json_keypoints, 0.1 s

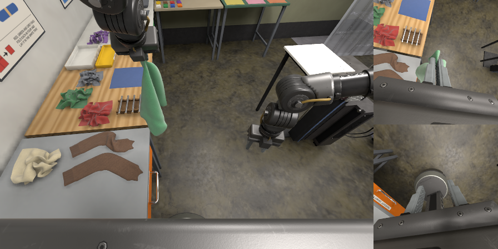R 421 -281 1039, -1 0 -100, -23 -97 0, 50. L 587 137 1339, 61 7 -79, 12 -99 0, 5. Base. Head 0 54. Camera 123 0 1617, 58 0 -81, 0 -100 0
{"right": {"points": [421.8, -281.4, 1159.0, 429.1, -246.9, 1039.1, 413.1, -314.8, 1038.9]}, "left": {"points": [514.1, 128.4, 1433.6, 588.6, 124.7, 1338.8, 585.7, 149.2, 1338.7]}, "base": [0.0, 0.0, 0.000], "head": [0.001, 0.950]}

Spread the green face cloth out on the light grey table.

{"right": {"points": [421.5, -281.3, 1159.1, 428.8, -246.9, 1039.2, 412.7, -314.8, 1039.0]}, "left": {"points": [513.7, 128.5, 1433.8, 587.9, 127.0, 1339.0, 585.6, 146.8, 1339.0]}, "base": [61.7, 0.0, 0.000], "head": [0.002, 0.949]}
